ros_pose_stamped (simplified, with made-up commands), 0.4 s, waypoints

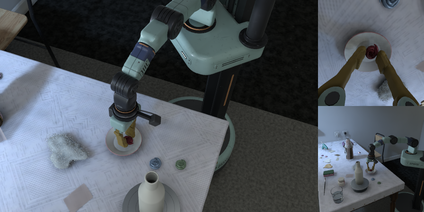R 412 246 49, 5 5 -100, 81 58 7, 23. Camera 564 754 950, -26 -52 -82, -91 42 2
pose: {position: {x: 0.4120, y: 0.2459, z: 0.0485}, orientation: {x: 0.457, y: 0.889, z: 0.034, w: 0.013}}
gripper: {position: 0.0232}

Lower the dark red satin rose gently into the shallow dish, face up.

pose: {position: {x: 0.4130, y: 0.2471, z: 0.0355}, orientation: {x: 0.553, y: 0.832, z: 0.039, w: 0.017}}
gripper: {position: 0.0202}
